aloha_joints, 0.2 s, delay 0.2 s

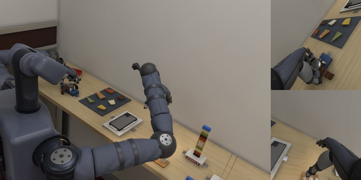R joints 97 23 -67 88 62 -98 57, 606 -71 214, 0 0 -100, 100 0 0, 96, tips 15 -12 123, 21 106 124, 4 106 125, -13 107 122, -28 104 102. L joints 62 96 -62 105 95 -52 -3, 466 488 41, -1 0 -100, -98 20 1, 29, tips 16 -17 107, 16 -77 108, 6 -44 69, -10 -40 61, -22 -40 55. Torso joints 576. Camera -199 -741 855, 61 62 -49, 76 -62 16
[1.081, 1.675, -1.089, 1.828, 1.650, -0.915, -0.049, 0.30, 0.016, -0.017, 0.107, 0.016, -0.077, 0.108, 0.006, -0.044, 0.069, -0.010, -0.040, 0.061, -0.022, -0.040, 0.055, 1.700, 0.401, -1.178, 1.532, 1.088, -1.709, 1.003, 1.00, 0.015, -0.012, 0.123, 0.021, 0.106, 0.124, 0.004, 0.106, 0.125, -0.013, 0.107, 0.122, -0.028, 0.104, 0.102, 0.576]

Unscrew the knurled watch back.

[1.115, 1.501, -1.046, 1.488, 2.074, -1.281, -1.031, 0.30, 0.015, -0.017, 0.107, 0.016, -0.077, 0.108, 0.006, -0.044, 0.074, -0.010, -0.040, 0.065, -0.022, -0.040, 0.058, 1.699, 0.400, -1.178, 1.530, 1.087, -1.708, 1.002, 1.00, 0.015, -0.012, 0.123, 0.021, 0.106, 0.124, 0.004, 0.106, 0.125, -0.013, 0.107, 0.122, -0.028, 0.104, 0.102, 0.576]
